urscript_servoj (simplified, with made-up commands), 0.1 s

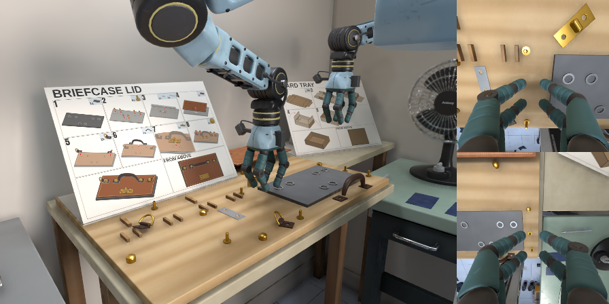R joints 82 62 -106 133 -108 76 -16, 332 -192 173, 0 0 -100, 0 -100 0, 20, tips 19 -18 131, 19 18 131, -19 18 131, -19 -17 131. L joints 63 49 -106 121 -126 70 -8, 312 151 66, 0 0 -100, 0 -100 0, 20, tips 19 18 131, 19 -18 131, -19 -18 131, -19 18 131. Torso joints 834. Base. Camera -135 660 314, 72 -64 -26, -67 -75 -1
right: servoj([1.4397, 1.0833, -1.8450, 2.3212, -1.8935, 1.3328, -0.2853])
right: rq_move(209)
right: set_thumb([0.019, -0.018, 0.131])
right: set_index([0.019, 0.018, 0.131])
right: set_middle([-0.019, 0.018, 0.131])
right: set_ring([-0.019, -0.017, 0.131])
left: servoj([1.1027, 0.8570, -1.8521, 2.1198, -2.1985, 1.2263, -0.1455])
left: rq_move(210)
left: set_thumb([0.019, 0.018, 0.131])
left: set_index([0.019, -0.018, 0.131])
left: set_middle([-0.019, -0.018, 0.131])
left: set_ring([-0.019, 0.018, 0.131])
set_torso([0.834])
set_base([0.000, 0.000, 0.0000])

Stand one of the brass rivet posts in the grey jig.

right: rq_move(208)
right: set_index([0.019, 0.018, 0.132])
right: set_middle([-0.019, 0.018, 0.132])
right: set_ring([-0.019, -0.018, 0.131])
left: servoj([1.0472, 0.8430, -1.7580, 2.0583, -2.1758, 1.2540, 0.2184])
left: rq_move(209)
set_base([0.000, 0.000, 0.0001])
